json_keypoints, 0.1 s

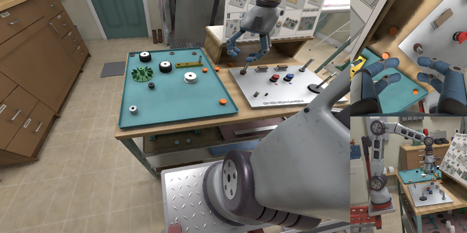R 712 -139 85, 0 0 -100, -72 -70 0, 33, tips 18 -25 131, 18 24 131, -18 25 130, -18 -24 130. Base. Camera 318 179 317, 57 -9 -81, -16 -99 0
{"arm": {"points": [712.4, -139.4, 204.6, 731.0, -120.7, 84.5, 693.0, -157.9, 84.6], "thumb": [18.1, -24.7, 130.8], "index": [18.4, 24.4, 130.8], "middle": [-18.4, 24.8, 130.4], "ring": [-18.4, -24.4, 130.4]}, "base": [0.0, 0.0, 0.000]}

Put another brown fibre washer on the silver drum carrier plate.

{"arm": {"points": [736.8, -93.0, 202.0, 752.9, -72.2, 81.9, 718.8, -113.4, 82.1], "thumb": [18.1, -24.8, 130.5], "index": [18.4, 24.6, 130.2], "middle": [-18.4, 24.8, 130.3], "ring": [-18.4, -24.5, 130.3]}}
